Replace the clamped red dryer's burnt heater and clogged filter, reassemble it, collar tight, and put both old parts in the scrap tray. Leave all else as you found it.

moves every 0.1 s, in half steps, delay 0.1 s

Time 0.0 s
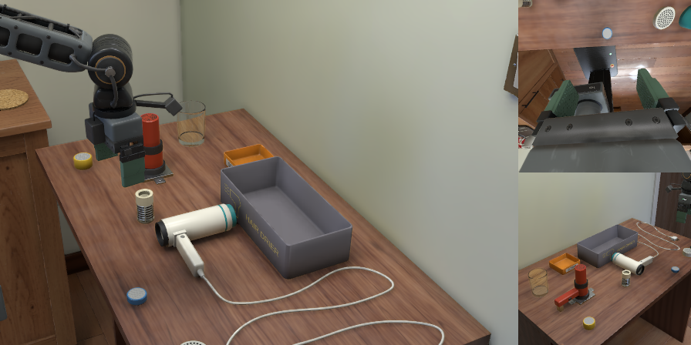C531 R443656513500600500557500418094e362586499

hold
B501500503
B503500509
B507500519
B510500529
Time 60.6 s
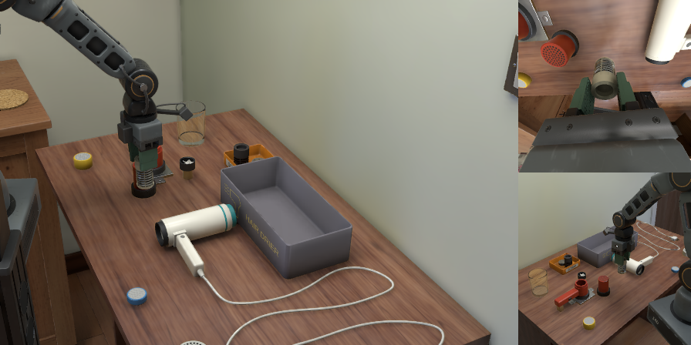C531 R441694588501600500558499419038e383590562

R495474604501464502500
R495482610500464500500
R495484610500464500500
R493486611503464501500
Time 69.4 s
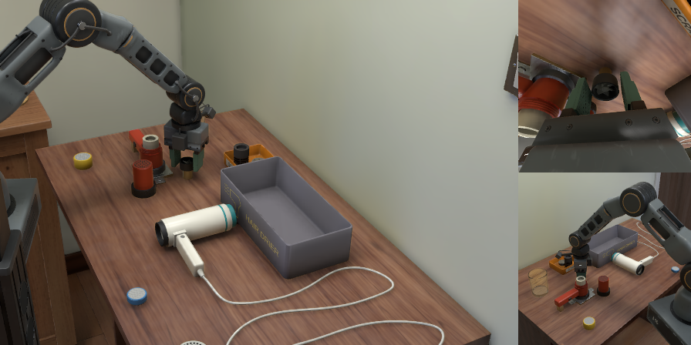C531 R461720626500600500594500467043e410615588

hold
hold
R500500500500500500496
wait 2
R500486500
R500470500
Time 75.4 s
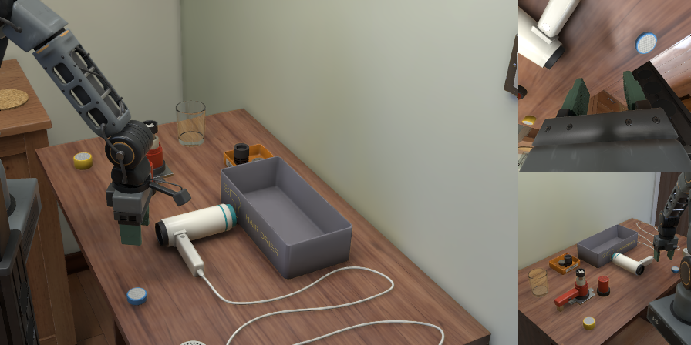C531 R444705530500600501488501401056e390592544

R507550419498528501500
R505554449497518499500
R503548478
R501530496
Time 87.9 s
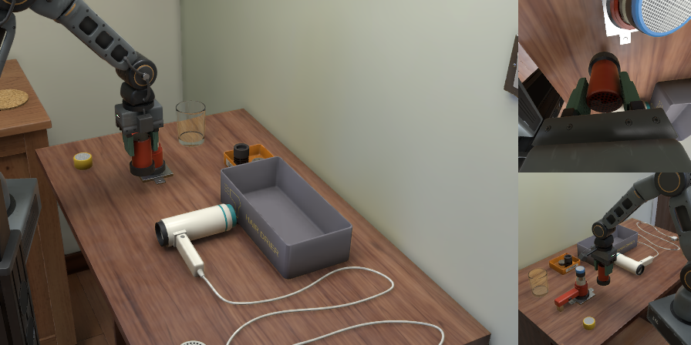C531 R437695609500600500588500548046e384592570

R503406537500484500500
R506418557500474500500
R508434574500466500500
R507456585500462500500
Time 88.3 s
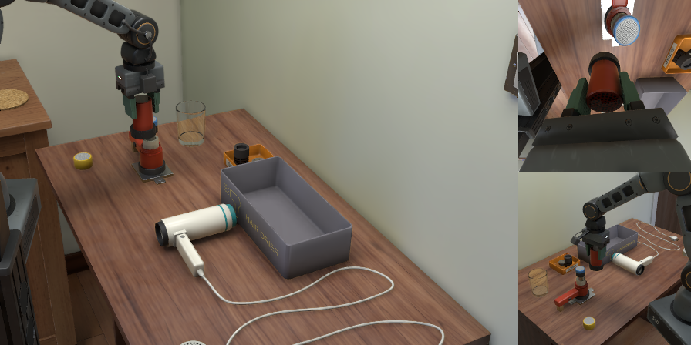C531 R437678618500600500580500561046e380590569

R506478581501462502500
R505506554503474501500
R503524525502490499500
R500518506
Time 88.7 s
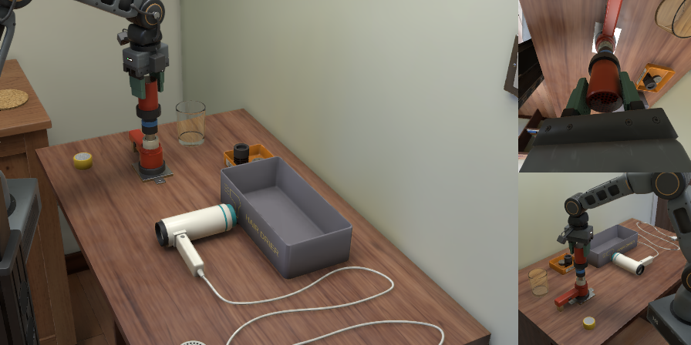C531 R439675633500600500564500577046e384593576

hold
R500502500500500500500
hold
hold
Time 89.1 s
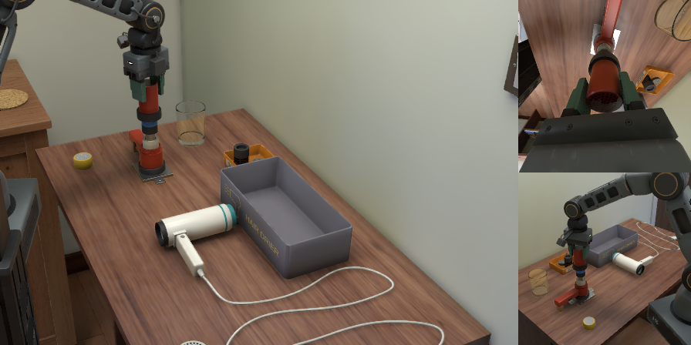C531 R439677633500600500564500577046e384594578

R499506498
R499512498
R500518500
R500522500
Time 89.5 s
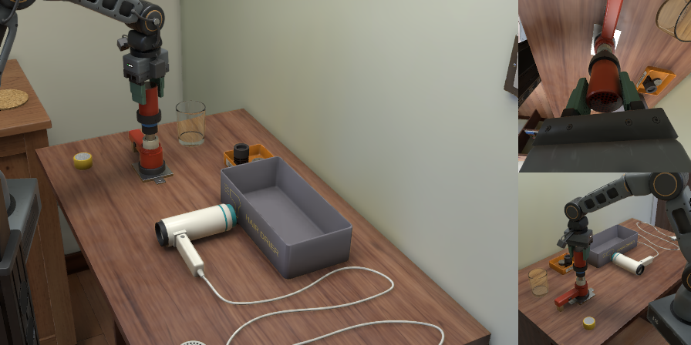C531 R438679633500600500564500577046e385594578

R500526500
R500528500
R500536500
R500546500
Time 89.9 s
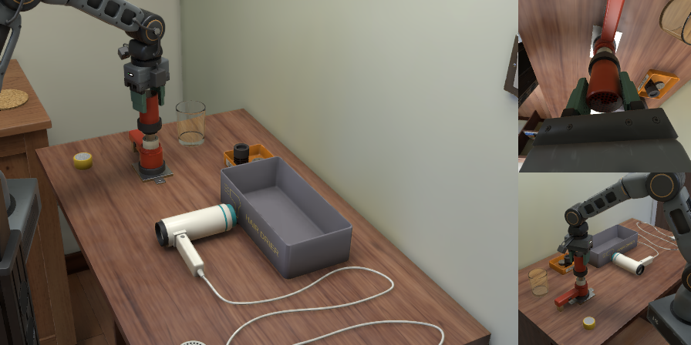C531 R439685633500600500564500577046e386595579

R500550500
R500548500
R500540500
R499530498
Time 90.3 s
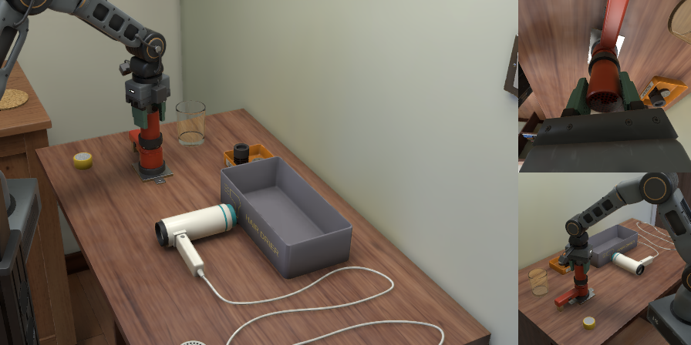C531 R439695633500600500564500577046e390598583

R500520500
R500514500
R500508500
hold
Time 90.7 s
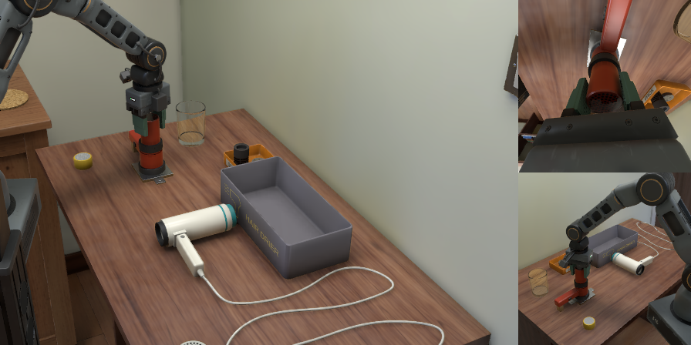C531 R439699633500600500564500577046e391600584

hold
R500504500500500500524
hold
hold
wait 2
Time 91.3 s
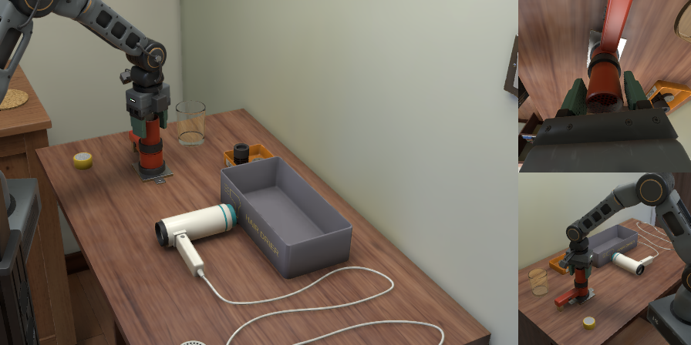C531 R439700633500600500564500577062e391600584

hold
R500500500496494495500
R498502501491484488500
R496502501486472479500
